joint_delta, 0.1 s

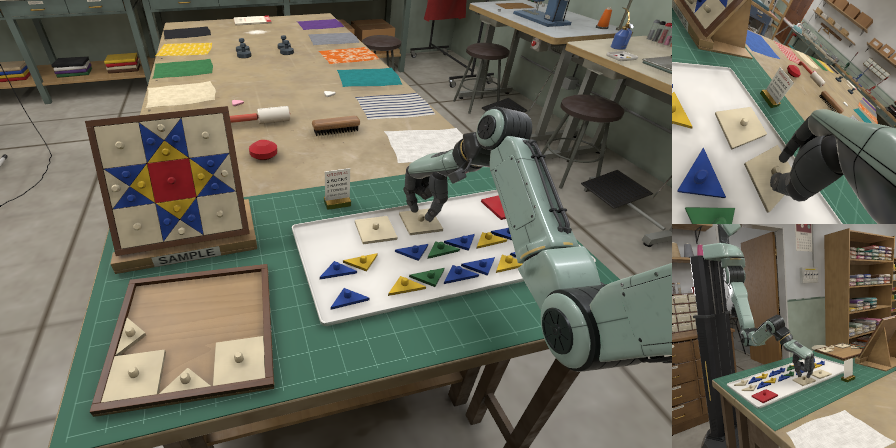R joints 39 23 94 19 -84 -29, 603 -319 40, 0 0 -100, 99 -11 0, 10, tips 19 36 149, 21 77 150, 8 52 89, -13 48 79. Torso joints 653. Base. Camera 245 339 583, 53 -57 -63, -73 -69 0

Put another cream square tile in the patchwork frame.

R500495495500510497492t500506500i501494500m500500500r500500500
